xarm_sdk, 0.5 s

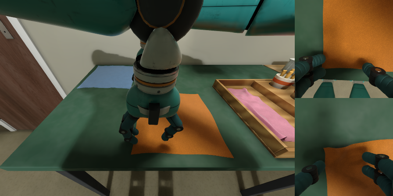R 525 -12 45, 1 -3 -100, -3 -100 3, 57, tips 0 -38 146, 12 36 147, -12 36 147. L 325 -6 44, 0 3 -100, -2 -100 -3, 56, tips 0 37 146, 12 -36 147, -12 -36 146. Base. Head 0 40. Camera 193 0 273, 76 0 -64, 0 -100 0
right.set_servo_cartesian([525.3, -12.3, 44.5, 178.5, -0.3, -1.4])
right.set_gripper_position(381)
right.move_thumb(0.0, -37.7, 145.6)
right.move_index(11.5, 35.9, 146.6)
right.move_middle(-11.5, 35.9, 146.8)
left.set_servo_cartesian([325.3, -5.8, 44.1, -178.3, -0.2, -1.1])
left.set_gripper_position(378)
left.move_thumb(0.0, 37.3, 145.5)
left.move_index(11.5, -35.8, 146.7)
left.move_middle(-11.5, -35.9, 146.4)
base.move(0.0, 0.0, 0.0)
head.move(0.1, 40.1)

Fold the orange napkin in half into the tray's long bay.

right.set_servo_cartesian([524.4, -18.3, 33.5, 179.0, -0.3, -2.6])
right.set_gripper_position(387)
right.move_thumb(0.0, -37.5, 145.8)
right.move_index(11.5, 37.1, 146.8)
right.move_middle(-11.5, 37.0, 146.8)
left.set_servo_cartesian([325.5, -8.3, 31.8, -178.8, -0.2, -2.2])
left.set_gripper_position(389)
left.move_thumb(0.0, 38.0, 145.4)
left.move_index(11.5, -36.8, 146.6)
left.move_middle(-11.5, -36.9, 146.3)
base.move(0.0, -0.3, 0.0)
head.move(0.0, 40.1)
